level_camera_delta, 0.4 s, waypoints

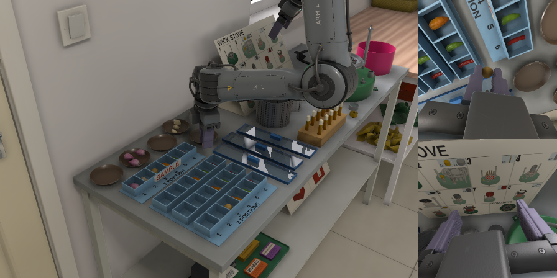R 253 484 1504, -34 87 35, 53 -12 84, 94. L -10 665 1039, -3 100 9, -32 -10 94, 19. Base. Camera 739, 0 53 84, 100 0 0

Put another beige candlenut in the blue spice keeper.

R500500500500500500500 L503504349492443494499 B500500500
